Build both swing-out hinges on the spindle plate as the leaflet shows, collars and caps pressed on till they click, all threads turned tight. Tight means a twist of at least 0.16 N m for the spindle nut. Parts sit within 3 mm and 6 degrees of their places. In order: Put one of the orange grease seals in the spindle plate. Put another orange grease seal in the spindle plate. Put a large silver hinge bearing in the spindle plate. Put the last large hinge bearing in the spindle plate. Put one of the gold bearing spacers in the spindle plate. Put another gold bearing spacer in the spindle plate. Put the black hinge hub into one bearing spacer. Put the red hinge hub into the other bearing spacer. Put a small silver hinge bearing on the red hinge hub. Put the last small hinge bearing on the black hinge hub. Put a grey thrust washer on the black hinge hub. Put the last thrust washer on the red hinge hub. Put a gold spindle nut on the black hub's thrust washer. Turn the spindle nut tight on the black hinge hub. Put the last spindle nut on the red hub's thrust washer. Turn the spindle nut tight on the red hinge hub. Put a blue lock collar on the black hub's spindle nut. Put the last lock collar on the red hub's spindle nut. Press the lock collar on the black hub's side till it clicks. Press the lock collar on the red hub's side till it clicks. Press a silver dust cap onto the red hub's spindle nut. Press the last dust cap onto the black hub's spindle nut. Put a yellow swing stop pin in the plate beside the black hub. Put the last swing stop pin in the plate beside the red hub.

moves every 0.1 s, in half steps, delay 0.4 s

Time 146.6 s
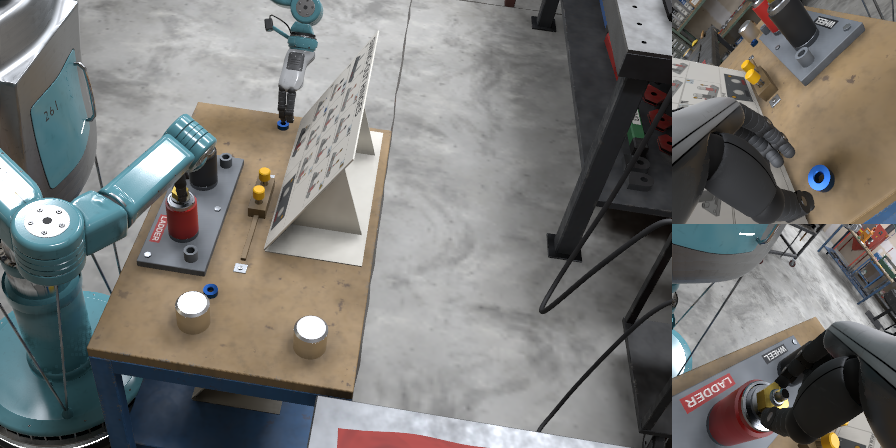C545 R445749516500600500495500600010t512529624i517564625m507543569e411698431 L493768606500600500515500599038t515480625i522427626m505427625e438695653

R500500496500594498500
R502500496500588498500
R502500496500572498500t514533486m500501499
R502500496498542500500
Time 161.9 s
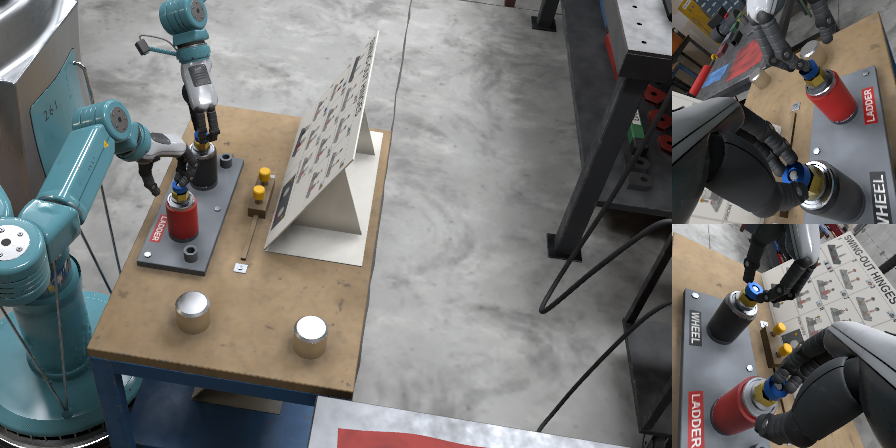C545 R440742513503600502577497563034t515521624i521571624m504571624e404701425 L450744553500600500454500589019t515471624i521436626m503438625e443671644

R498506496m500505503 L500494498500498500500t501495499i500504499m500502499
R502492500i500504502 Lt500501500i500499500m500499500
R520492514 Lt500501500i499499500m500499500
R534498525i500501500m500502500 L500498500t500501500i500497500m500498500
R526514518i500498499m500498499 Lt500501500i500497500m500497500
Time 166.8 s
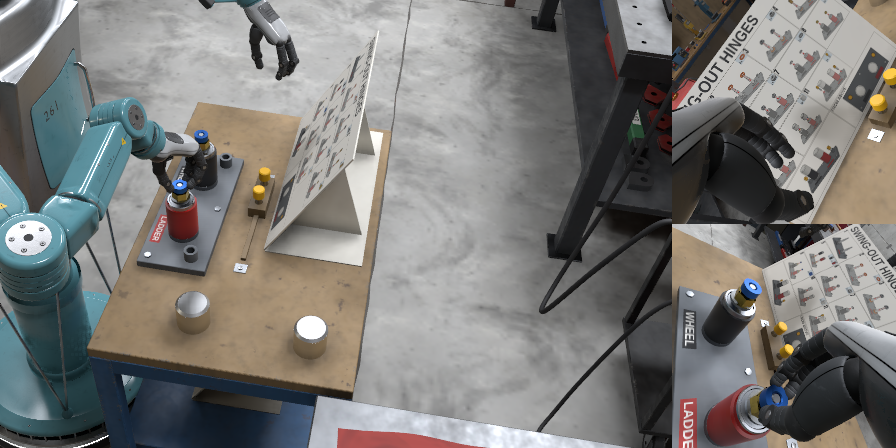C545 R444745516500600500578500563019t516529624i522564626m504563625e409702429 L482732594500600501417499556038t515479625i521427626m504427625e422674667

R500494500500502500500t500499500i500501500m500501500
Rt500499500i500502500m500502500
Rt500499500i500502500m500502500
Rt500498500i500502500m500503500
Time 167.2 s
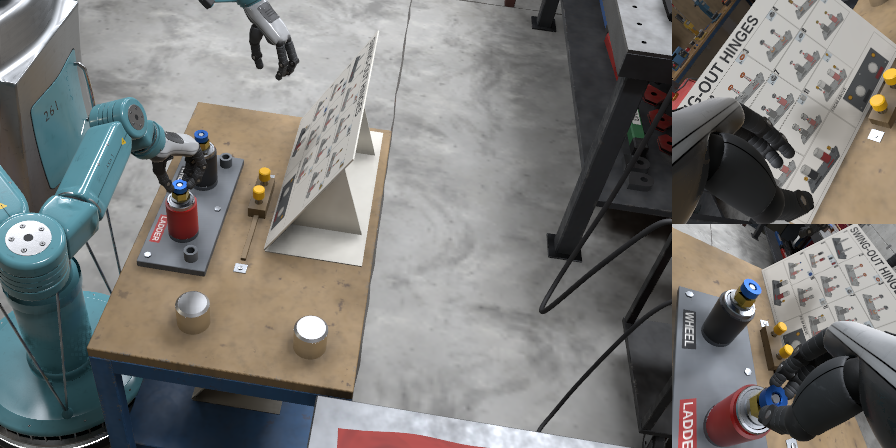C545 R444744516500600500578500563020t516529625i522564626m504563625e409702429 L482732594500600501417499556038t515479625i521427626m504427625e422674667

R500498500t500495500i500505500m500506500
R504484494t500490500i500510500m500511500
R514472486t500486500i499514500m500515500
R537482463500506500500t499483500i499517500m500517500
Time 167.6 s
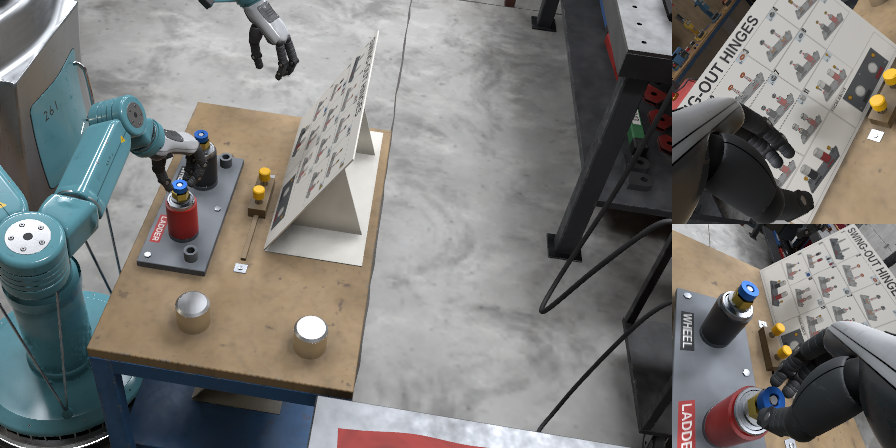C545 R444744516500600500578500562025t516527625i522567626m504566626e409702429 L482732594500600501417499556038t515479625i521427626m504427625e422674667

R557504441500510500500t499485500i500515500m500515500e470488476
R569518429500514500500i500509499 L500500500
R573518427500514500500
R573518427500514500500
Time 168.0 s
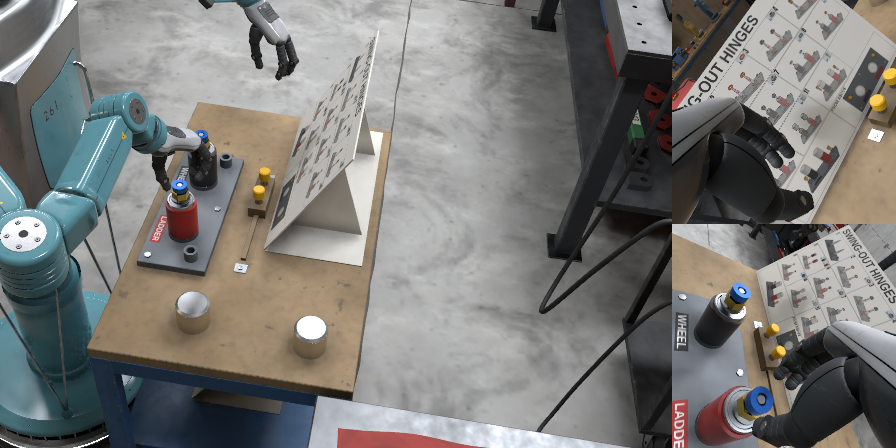C545 R448740513500600500579500561054t515513625i521581626m504582626e408699428 L482732594500600501417499556038t515479625i521427626m504427625e422674667

R573518427500514500500i500501500
R571518427500514500500
R571518427500514498500
R571518427500514498500
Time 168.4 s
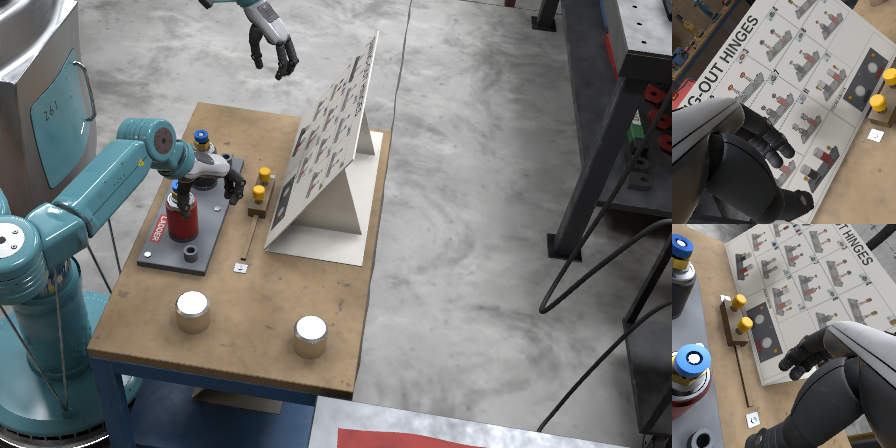C545 R463743498500600500585500553072t515503625i521590625m504591626e402699424 L482732594500600501417499556038t515479625i521427626m504427625e422674667

R571518427500514500500
R573518427498514500500e516498510
R573518427498514498500
R573518427500516498500
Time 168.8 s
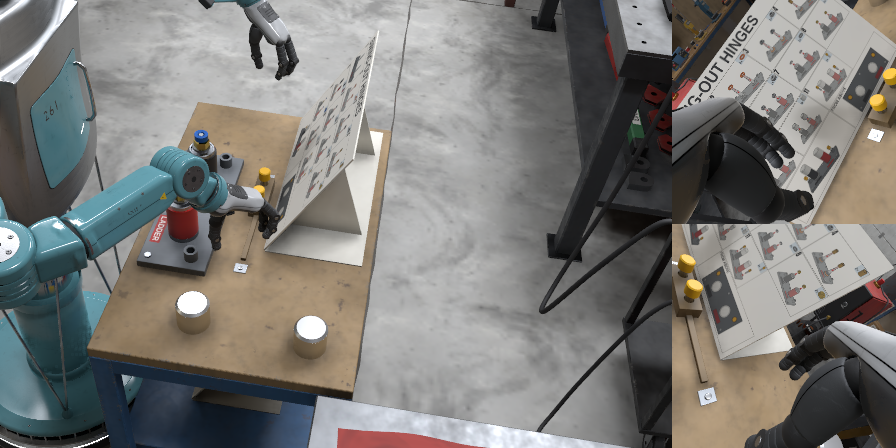C545 R478747482500600500590500544073t515503625i521591625m504591626e402700424 L482732594500600501417499556038t515479625i521427626m504427625e422674667

R571518429500516498500
R569522429498512498500
R563528437498510498500
R543538459500508498500
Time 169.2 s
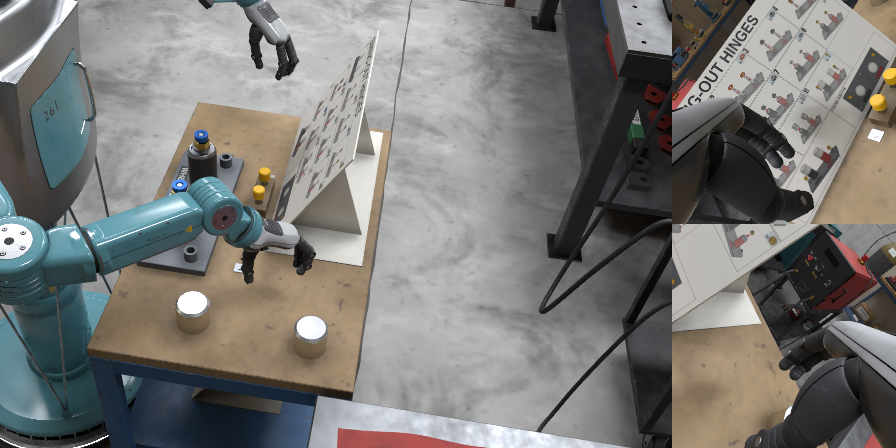C545 R493751467499600500594500535073t515503625i521591625m504591626e406701427 L482732594500600501417499556038t515479625i521427626m504427625e422674667

R520542480500506500500
R506528492
R502510498
hold
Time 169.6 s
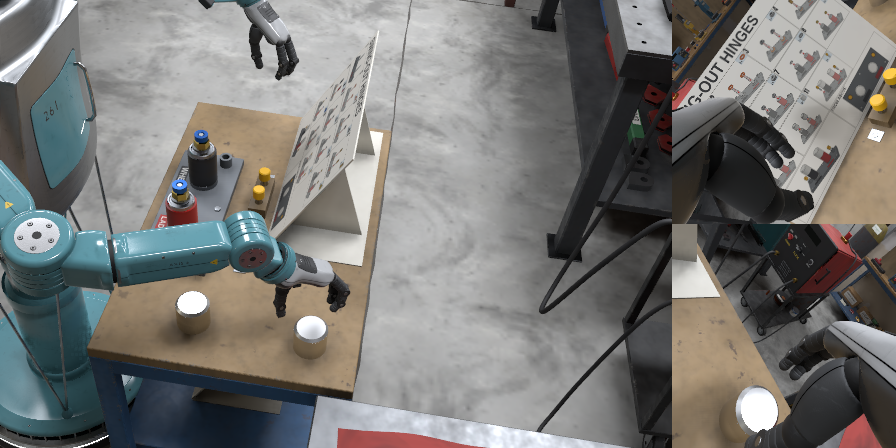C545 R506757454500600500596500527073t515503625i521591625m504591626e413704433 L482732594500600501417499556038t515479625i521427626m504427625e422674667

hold
R500516506498500498500
R498532512
R498540510
R500536506
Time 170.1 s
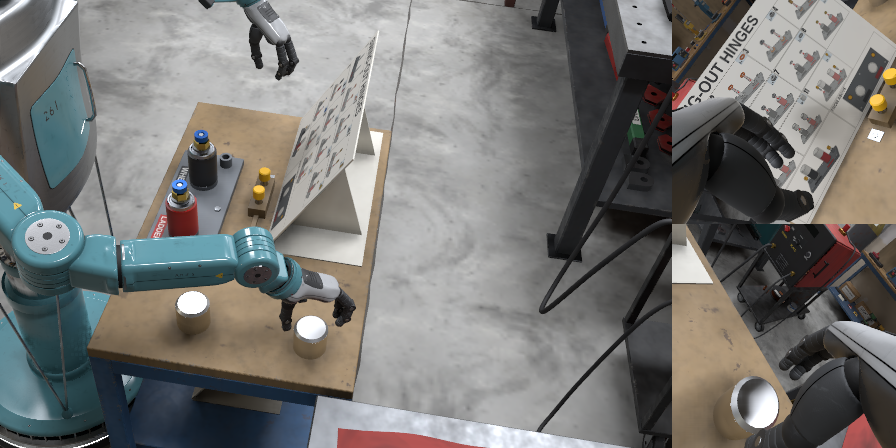C545 R507761453500600500596500526073t515503625i521591625m504591626e413705434 L482732594500600501417499556038t515479625i521427626m504427625e422674667

R500530502
R500522500
hold
hold
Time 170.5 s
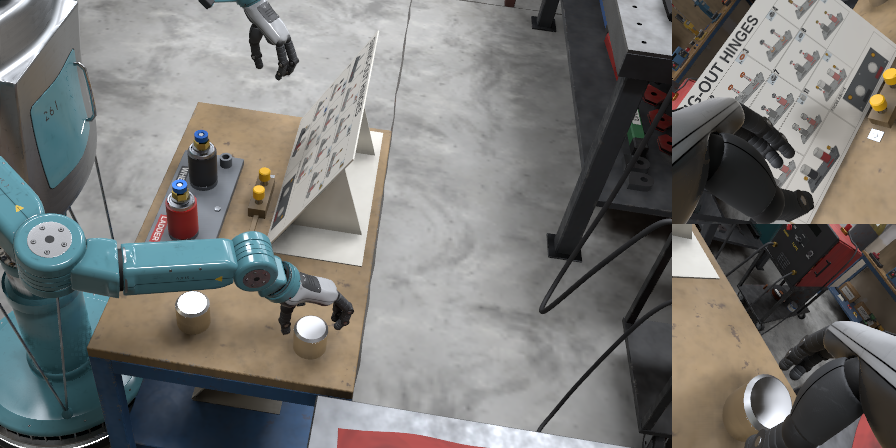C545 R507767455500600499597500526073t515503625i521591625m504591626e413709436 L482732594500600501417499556038t515479625i521427626m504427625e422674667

hold
Rt500503500i500495500m500495500
hold
Ri500495500m500495500
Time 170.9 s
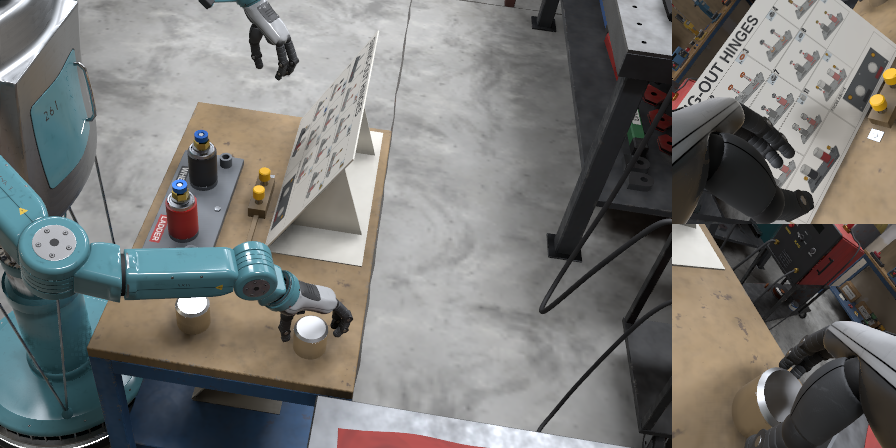C545 R507771455501600500596500526073t515503625i521591625m504591626e414710436 L482732594500600501417499556038t515479625i521427626m504427625e422674667

Rt500503500i500495500m500495500
Ri500495500m500495500
Rt500503500i500495500m500495500
Rt500503500i500495500m500495500
Rt500503500i500495500m500494500
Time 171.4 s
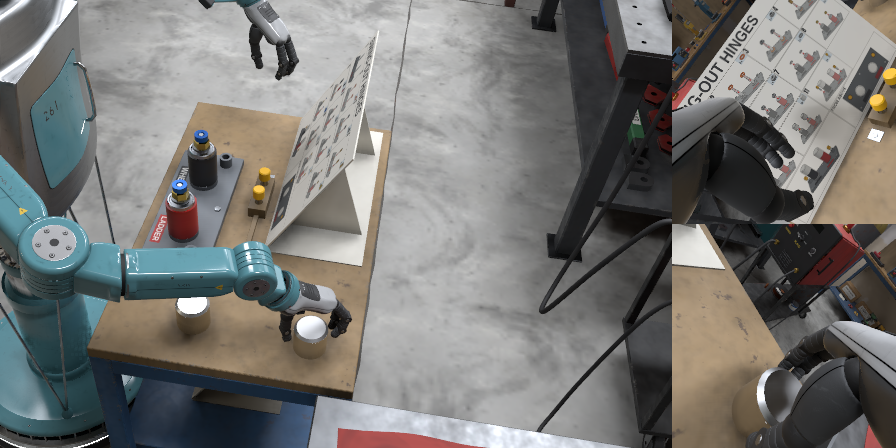C545 R507771455501600499596500526065t515506625i521586625m504586626e414710436 L482732594500600501417499556038t515479625i521427626m504427625e422674667

Rt500503500i500495500m500494500
Rt500500499i500499500m500499500
Rt501514499i500492499m500496499
Rt502529495i499484497m500492497
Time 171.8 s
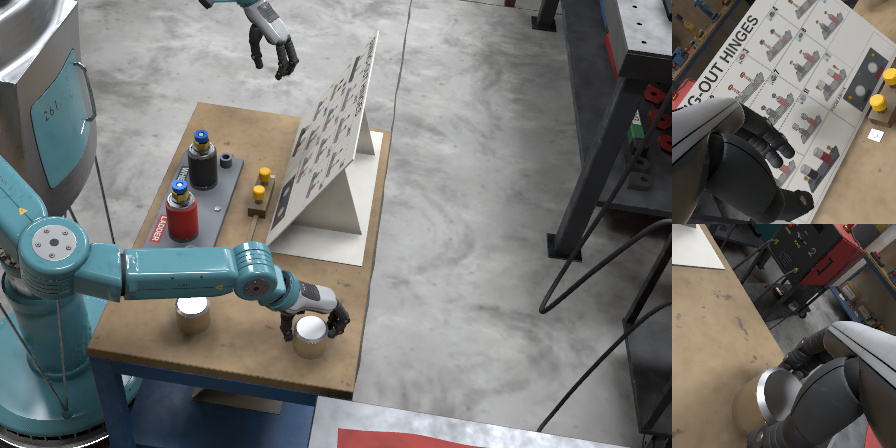C545 R507771455501600499597500526056t515509625i521580625m504580626e414710436 L482732594500600501417499556038t515479625i521427626m504427625e422674667

Rt503538492i499478495m501488496
R500500500i499478495
R500486500t503538490i499474493m501485496e500486496
R498462502
R492432510500496500500
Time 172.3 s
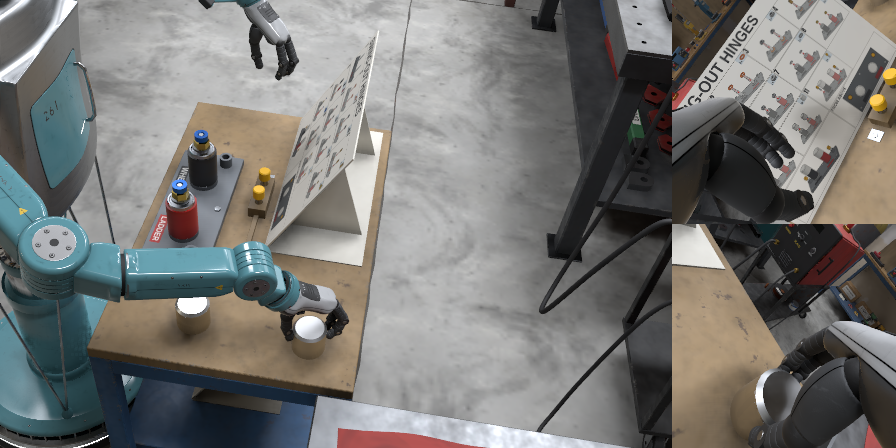C545 R506771455501600499596500526051t515511624i521577625m504577625e414710436 L482732594500600501417499556038t515479625i521427626m504427625e422674667

R478412522500492500500
R461410537500492500500
R445424555500492500500
R433444569502490502500
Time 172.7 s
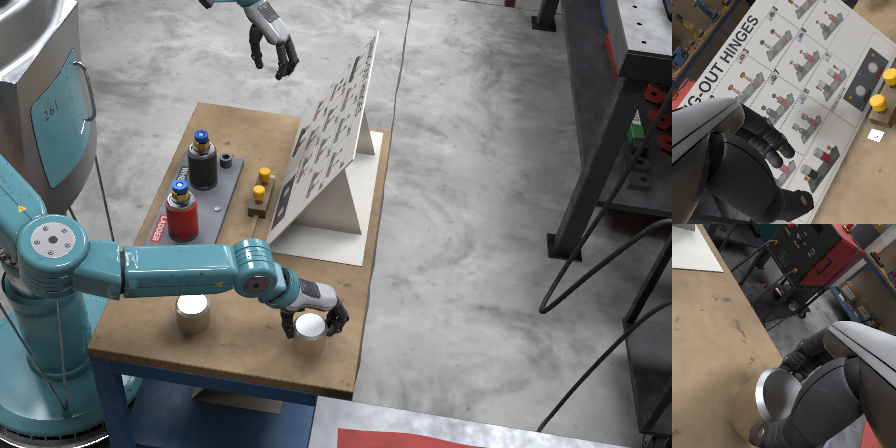C545 R506766455500600499596500526050t515512624i521577625m504577625e413706434 L482732594500600501417499556038t515479625i521427626m504427625e422674667

R425458575502486502500e470478474
R423466577500486500500
R421468579500486500500
R421468579502484502500
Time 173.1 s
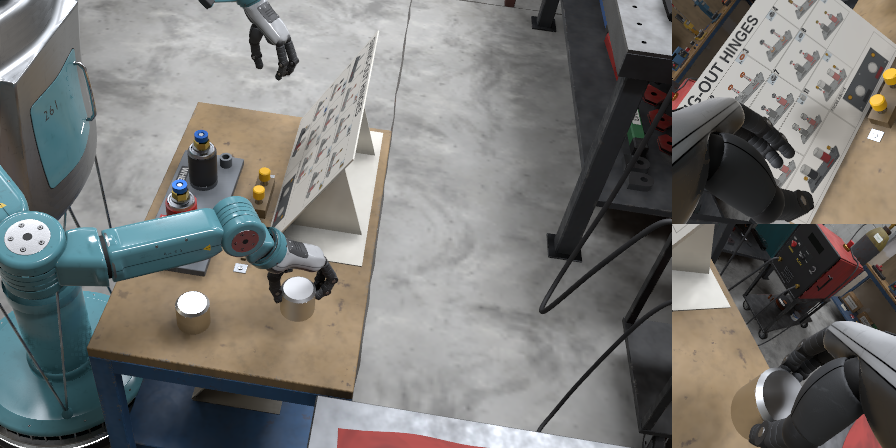C545 R497749464501600499595499532050t516512624i521577625m504577625e407700427 L482732594500600501417499556038t515479625i521427626m504427625e422674667

R421468579502484502500t501538490
R421470579500484502500
R423470579500484502500
R423468579502484502500e514482508
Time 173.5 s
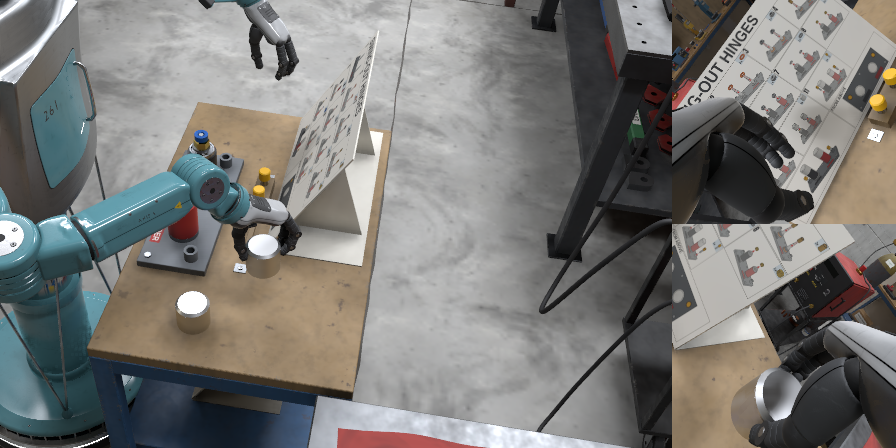C545 R481742480502600499591499542050t516512624i521577625m504577625e402697424 L482732594500600501417499556038t515479625i521427626m504427625e422674667

R423468579502484502500
R421470579500484502500
R423472577500486502500
R437490563500488502500
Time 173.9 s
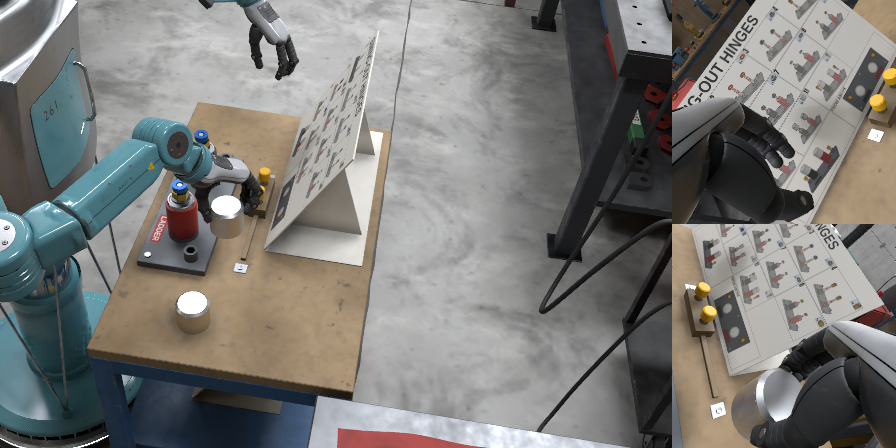C545 R464735497501600499586499552050t514512624i521577625m504577625e403694424 L482732594500600501417499556038t515479625i521427626m504427625e422674667

R459518541500490500500
R480530520
R492518506502498502500
R498504502
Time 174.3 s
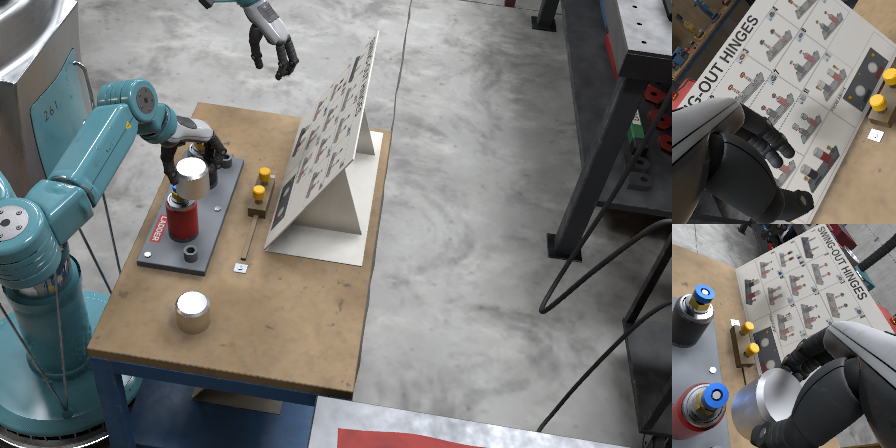C545 R448729513501600500580500560050t514512624i521577625m504577625e410692429 L482732594500600501417499556038t515479625i521427626m504427625e422674667

Rt504537490
hold
R502502500
R504510500
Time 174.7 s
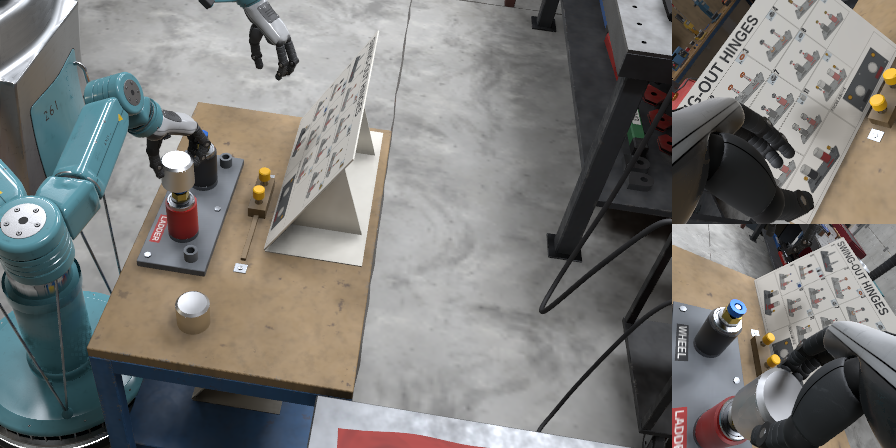C545 R444734516500600500578500563050t514512624i521577625m504577625e410695430 L482732594500600501417499556038t515479625i521427626m504427625e422674667

R506520500
R504532500
R500540500
R500540500e496516498
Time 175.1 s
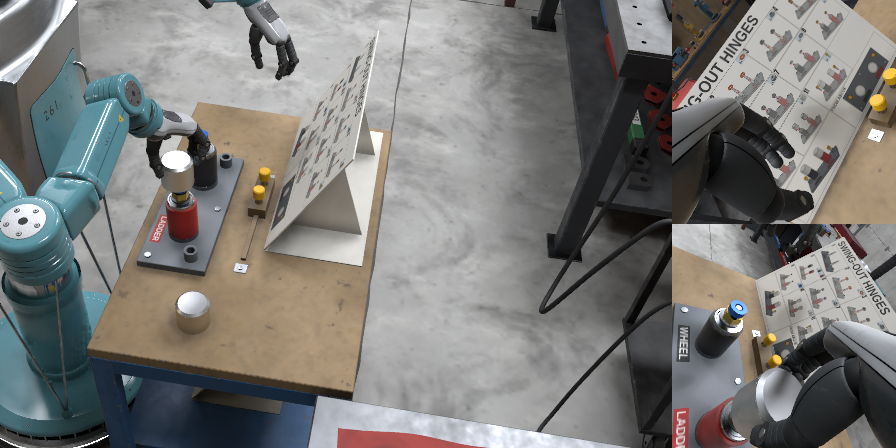C545 R444734517500600500578500563050t515512624i521577625m504577625e411695430 L482732594500600501417499556038t515479625i521427626m504427625e422674667

R500536500
R500526500
R500520498
R500516498
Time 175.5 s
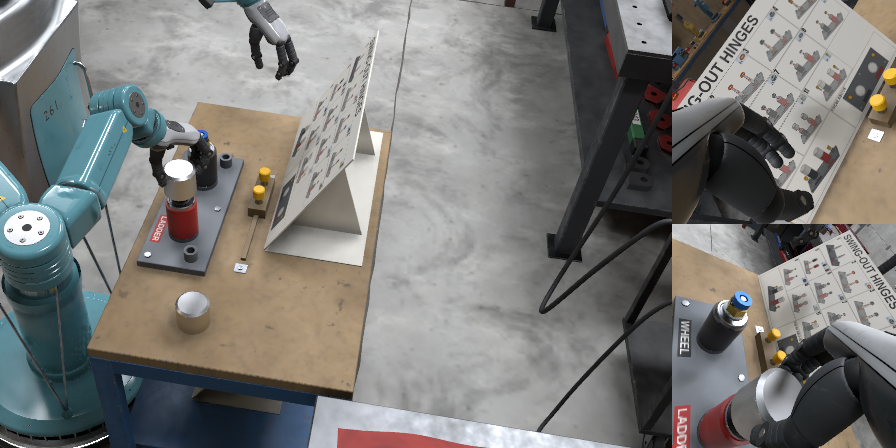C545 R445741517500600500578500563050t515512624i521577625m504577625e410699430 L482732594500600501417499556038t515479625i521427626m504427625e422674667

R500514500
R500514500
hold
hold
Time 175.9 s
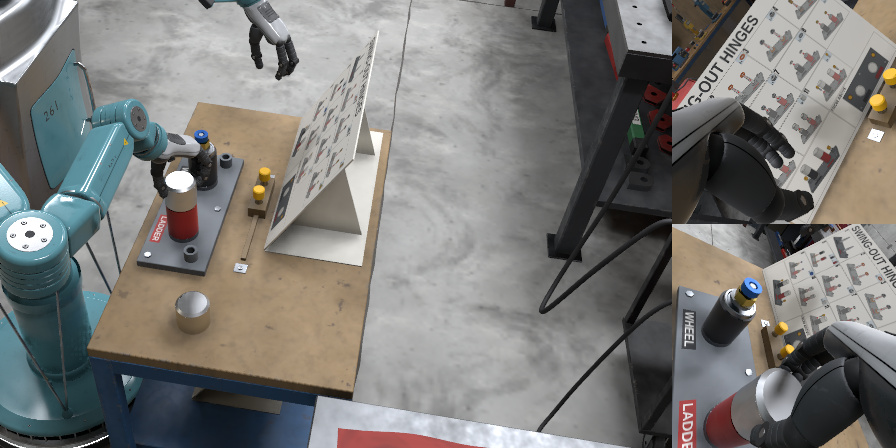C545 R445746517500600500578500563050t515512624i521577625m504577625e409701429 L482732594500600501417499556038t515479625i521427626m504427625e422674667

R500508498
R500502498
R500498498
R500494500
hold
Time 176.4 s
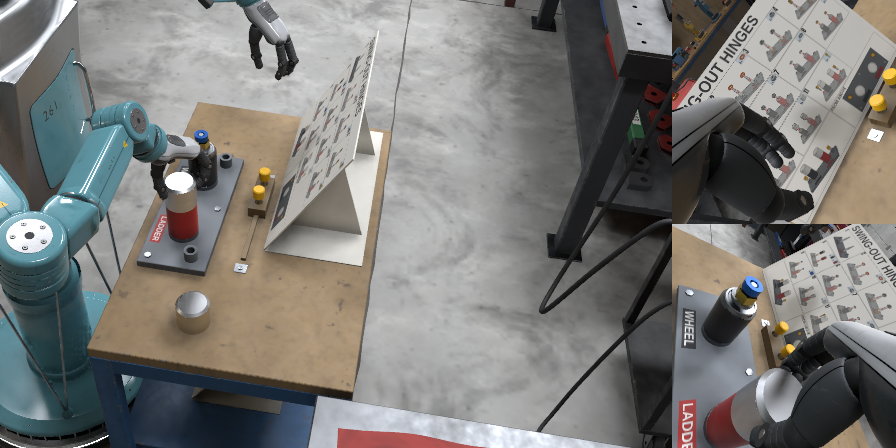C545 R445746517500600500578500563050t515511624i521576625m504576625e409702430 L482732594500600501417499556038t515479625i521427626m504427625e422674667

hold
Rt502530494i500482496m500490497
R500496500500502498500t501510499i500494499m500496499
Rt500499500i500501500m500501500
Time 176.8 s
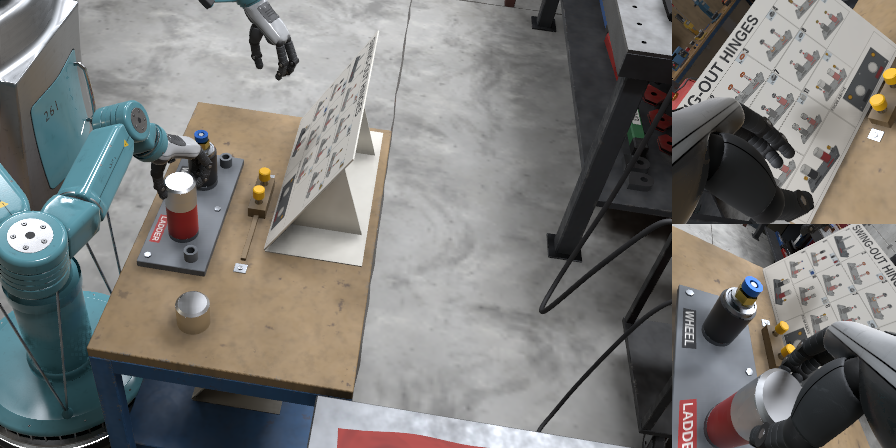C545 R445746517500600500578500563050t515511624i521576625m504576625e409701430 L482732594500600501417499556038t515479625i521427626m504427625e422674667

Rt500499500m500501500
Rt500499500i499502500m500502500
R500494500t500499500i500502500m500502500
R500478500t500496500i500506500m500506500
R500458496t500492500i500511500m500511500
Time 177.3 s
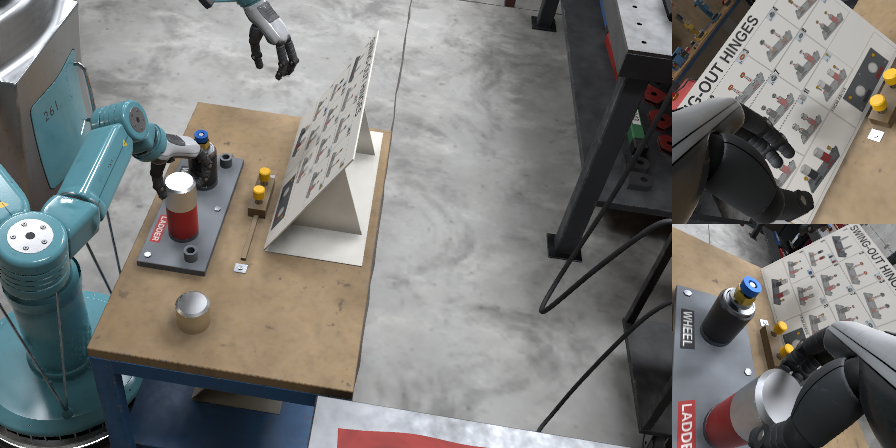C545 R445746517501600500578499562054t515508624i521578625m504578625e409701430 L482732594500600501417499556038t515479625i521427626m504427625e422674667

R502440482500504502500t500494500i500510500m501511500
R507436464500512502500t500497500
R511470440500516500500
R515514420500516500500t500501500m500501500
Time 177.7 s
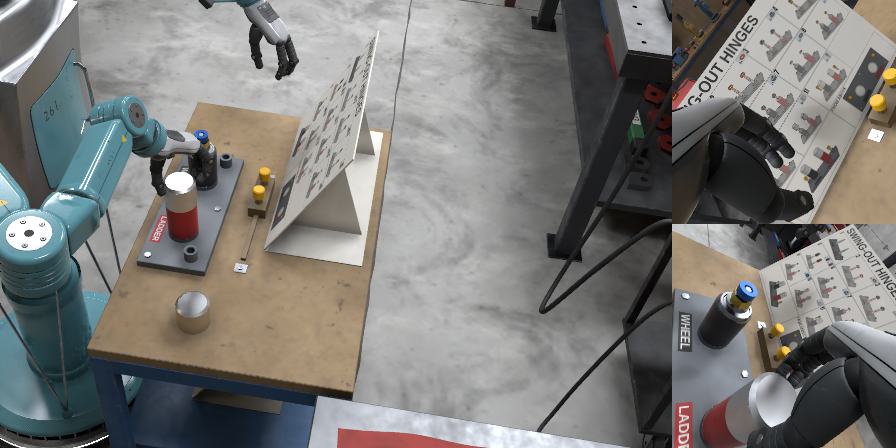C545 R445741516501600500578499562064t515505624i521584625m503584625e410699429 L482732594500600501417499556038t515479625i521427626m504427625e422674667

R517544410500516500500e423510453
R517554412498518500500
R515556416498520500500
R515556416500520500500
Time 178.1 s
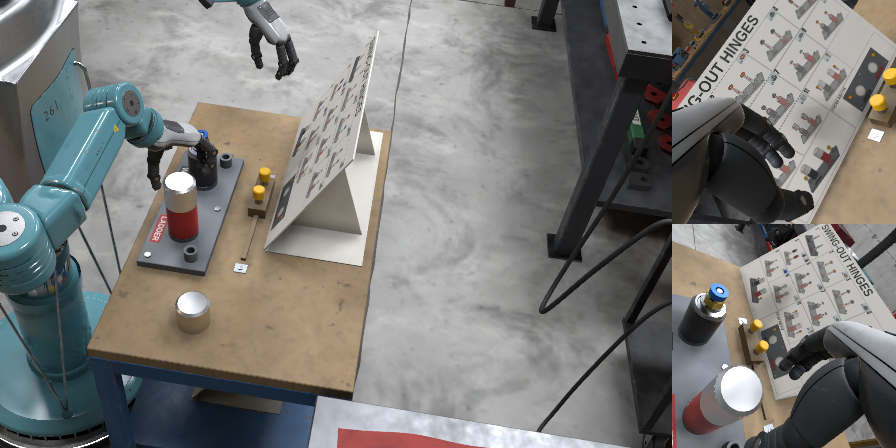C545 R447735505501600500584499555074t515502624i521590625m504591625e401695423 L482733594500600500417500556038t515479625i521427626m504427625e422674667

R517556414500520500500
R517556414500520500500
R515554418500518500500
R515548426500516500500
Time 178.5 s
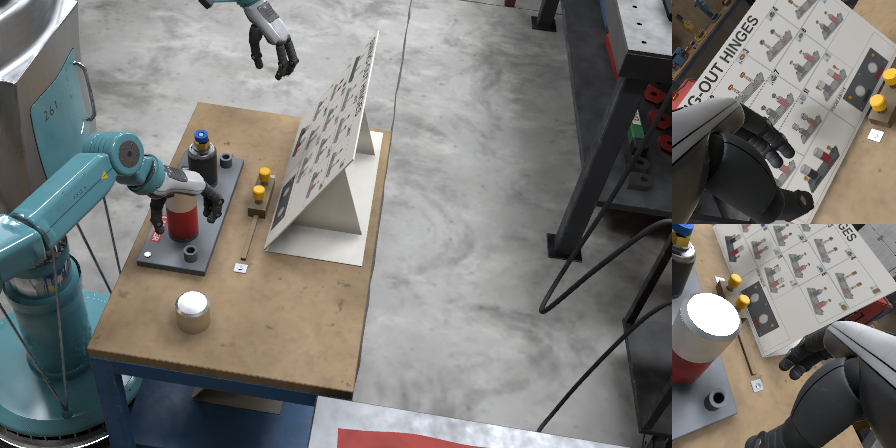C545 R451746487500600500590500543073t515502624i521590625m504591625e387698416 L482733594500600500417499556038t515479625i521427626m504427625e422674667

R511536442498514500500
R507526460498510500500
R504514480
hold
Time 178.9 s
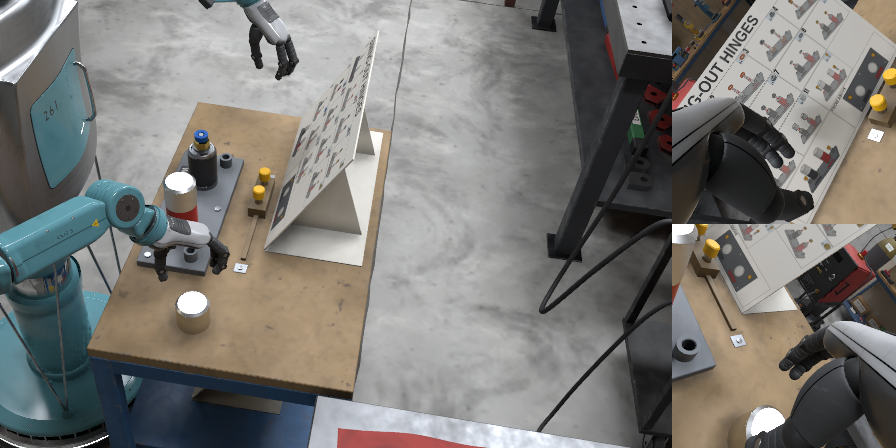C545 R454757470500600500595500530073t515502624i521590625m504591625e378699413 L482732594500600501417499556038t515479625i521427626m504427625e422674667

hold
hold
hold
R500514506502500500500
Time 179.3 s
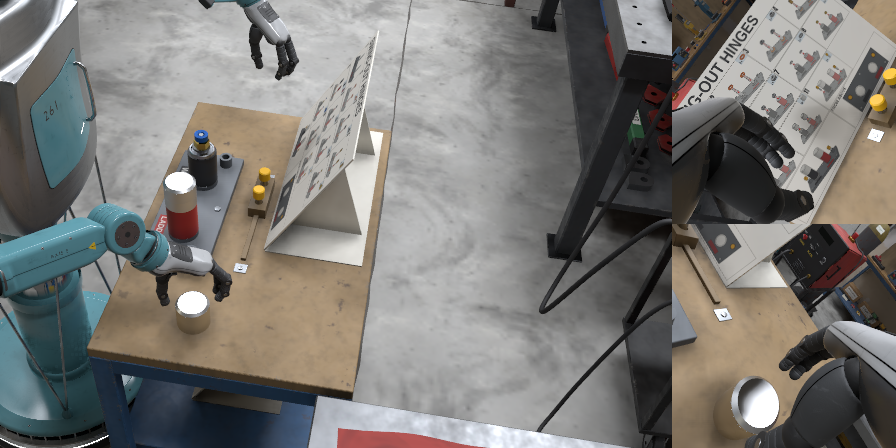C545 R455761464500600499597500526073t515502624i521590625m504591625e376699413 L482732594500600501417499556038t515479625i521427626m504427625e422674667

R498528512
R498538510
R498536502
R500530500
R500520500
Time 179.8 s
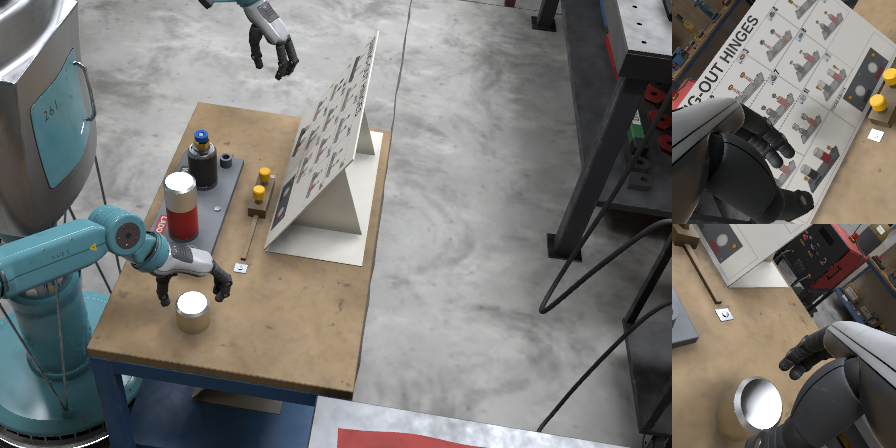C545 R455764466500600500596500526073t515502624i521590625m504591625e377701413 L482732594500600501417499556038t515479625i521427626m504427625e422674667

R500510500
hold
hold
hold
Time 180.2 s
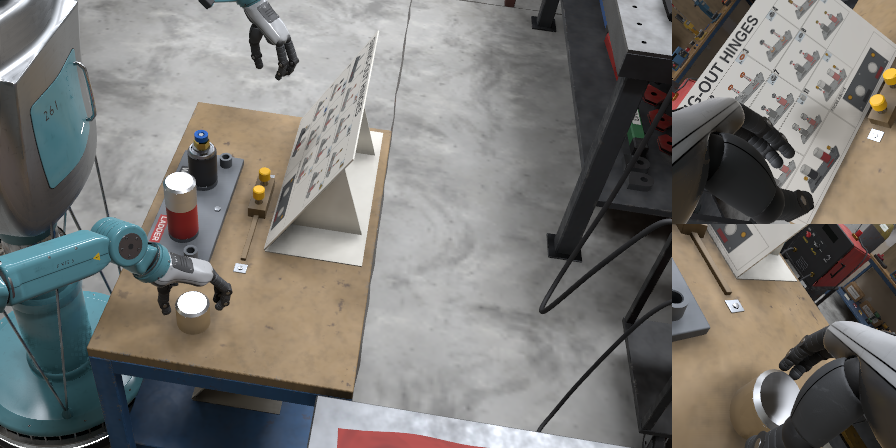C545 R455770466500600500596500526073t515502624i521590625m504591625e377703414 L482732594500600501417499556038t515479625i521427626m504427625e422674667

Rt501506500i500494500m500495500
hold
Rt500506500i500494500m500495500
Rt500506500i500494500m500495500
Rt500505500i500495500m500495500
Rt500505500i500495500m500495500
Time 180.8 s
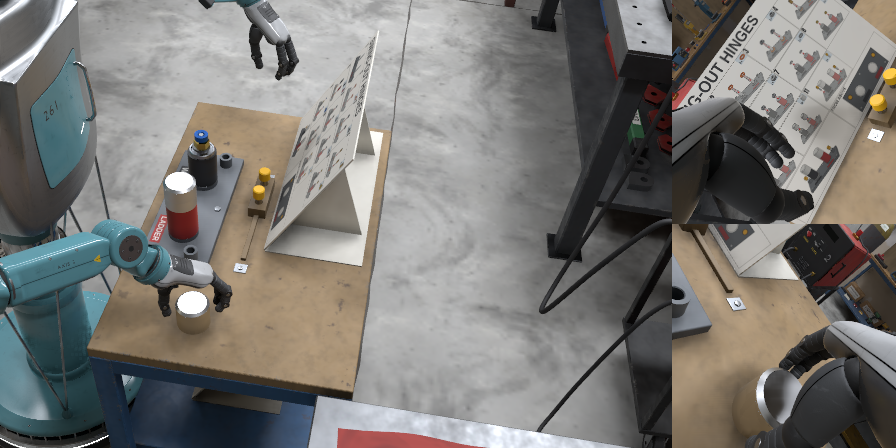C545 R455770466500600500596500526068t515505624i521587625m504589625e377703414 L482732594500600501417499556038t515479625i521427626m504427625e422674667

Rt500500501i500500501m500495500
Rt500499500m500495500
Rt500507500i500495500m500498500
Rt501522497i500486498m500495499
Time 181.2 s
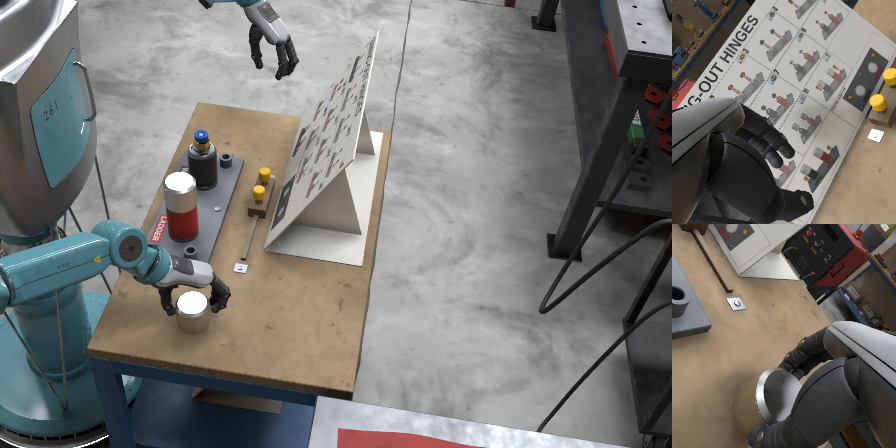C545 R455770466500600500596500526056t515511624i521581625m504582625e377703414 L482732594500600501417499556038t515479625i521427626m504427625e422674667

Rt502535492i499478495m500491497
Rt503538490i499477495m500488497
R500488500t504538489i499475494m500486496
R500464500
R500432500e494470494
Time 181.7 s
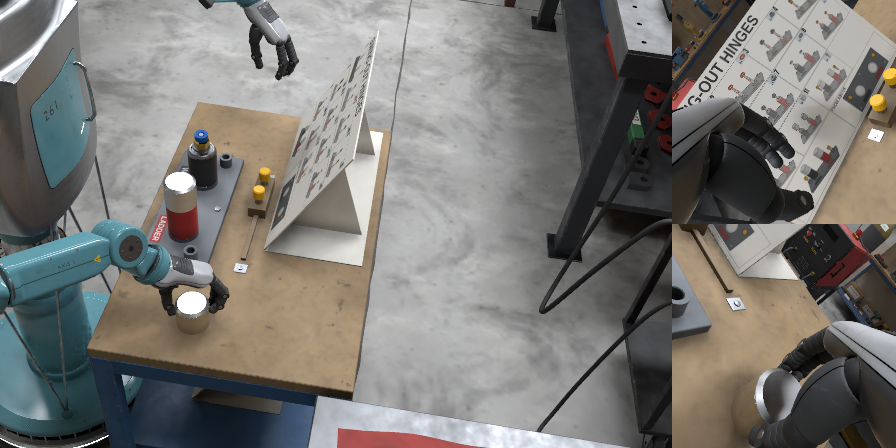C545 R455770466500600500596500526052t515513624i521579626m504580626e377703414 L482732594500600501417499556038t515479625i521427626m504427625e422674667

R500406502e494462494
R500392502
R500388504
R500390518
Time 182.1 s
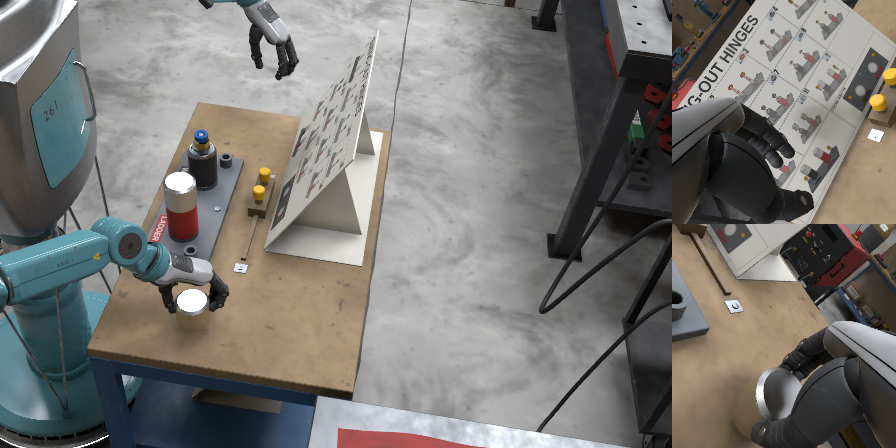C545 R455766466500600500596500526050t515514624i521579625m504579625e377700413 L482732594500600501417499556038t515479625i521427626m504427625e422674667

R497398540
R497418568
R497444592
R496466606e591486533
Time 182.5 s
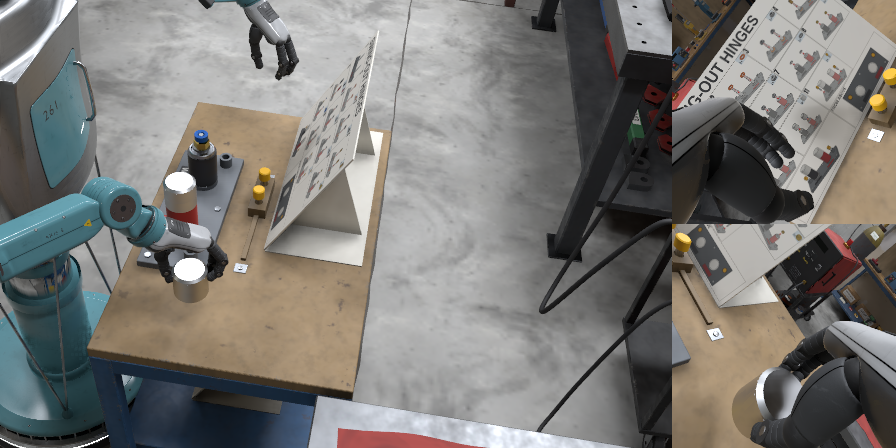C545 R455743467500600500597500526050t515514624i521579625m504579625e376693413 L482732594500600501417499556038t515479625i521427626m504427625e422674667

R494480612e599486546
R494486614e603486558
R494490614
R494488614
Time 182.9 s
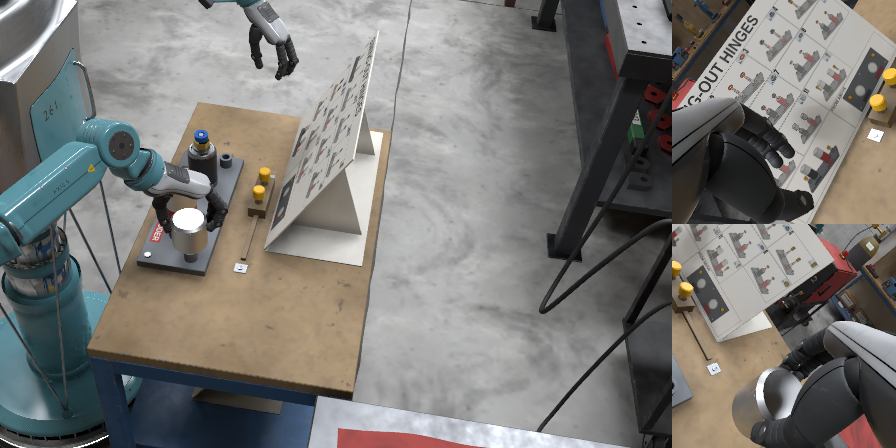C545 R454728482500600500596500526050t515514624i521579625m504579625e391691417 L482732594500600501417499556038t515479625i521427626m504427625e422674667

R494488614
R494488614
R494488614
R494490614e562476607
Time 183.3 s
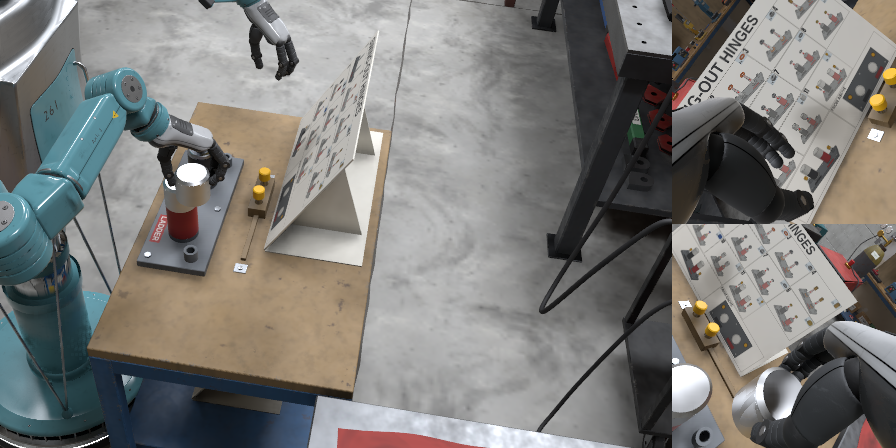C545 R453725506500600500597500526050t515514624i521579625m504579625e413688431 L482732594500600501417499556038t515479625i521427626m504427625e422674667

R492490614e552480613
R494502606t502537490m501487497e540492607
R495528592e529510590
R497548566e517522564
